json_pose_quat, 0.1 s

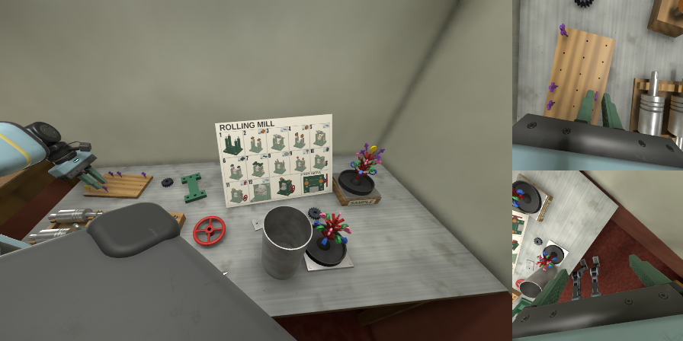R 535 -257 384, 0 0 -100, 0 -100 0, 110. L 192 786 63, 18 -26 -95, -84 -54 -1, 17. Base. Head 36 41. Camera 174 50 519, 61 44 -66, 59 -81 0
{"right": {"position": [0.535, -0.257, 0.384], "rotation": [0.000, -1.000, -0.001, -0.001], "gripper": 0.110}, "left": {"position": [0.192, 0.786, 0.063], "rotation": [0.073, 0.866, -0.473, 0.146], "gripper": 0.017}, "base": [0.000, 0.000, 0.000], "head": [0.630, 0.717]}

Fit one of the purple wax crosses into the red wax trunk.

{"left": {"position": [0.193, 0.787, 0.062]}}
